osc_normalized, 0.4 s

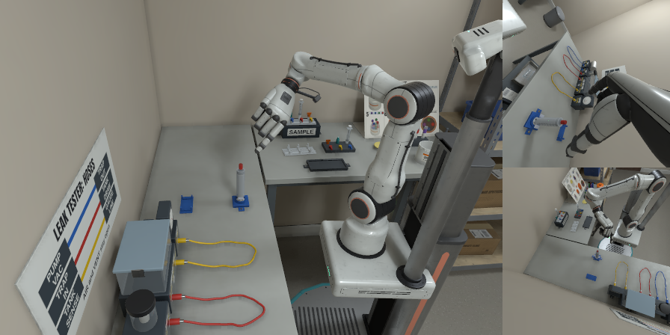R 428 -172 289, 56 1 -83, 9 99 7, 99, tips 21 -15 175, 22 148 176, 9 62 105, -14 57 94, -31 55 84. Base. Camera 457 884 863, 0 -84 -55, -100 -2 2

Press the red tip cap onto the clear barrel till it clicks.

done
